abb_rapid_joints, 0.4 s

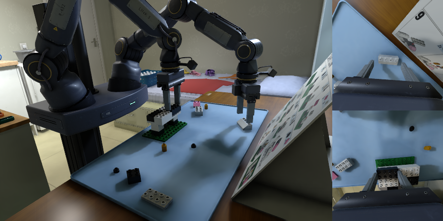R joints -34 47 1 101 -24 47 53, 403 32 100, 0 0 -100, 0 -100 0, 57. L joints -11 64 -12 58 -11 61 46, 628 151 51, -1 0 -100, 59 -81 -1, 78. Torso joints 473. Base. Camera 801 -587 346, -53 77 -34, 83 55 -7
T_ROB_R: MoveAbsJ [-34.1,47.0,0.9,100.6,-24.0,46.7,53.3], vmax, fine, tool0;
T_ROB_R: g_MoveTo 56.6;
T_ROB_L: MoveAbsJ [-10.5,64.4,-12.2,57.9,-10.6,60.6,46.5], vmax, fine, tool0;
T_ROB_L: g_MoveTo 77.5;
Set_torso [472.7];
Set_base [0.0,0.0,0.0];

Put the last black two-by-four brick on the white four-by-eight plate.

T_ROB_R: MoveAbsJ [-34.4,47.1,0.9,100.7,-24.0,46.6,53.6], vmax, fine, tool0;
T_ROB_R: g_MoveTo 46.9;
T_ROB_L: MoveAbsJ [-9.7,67.1,-12.2,56.9,-10.5,58.8,46.4], vmax, fine, tool0;
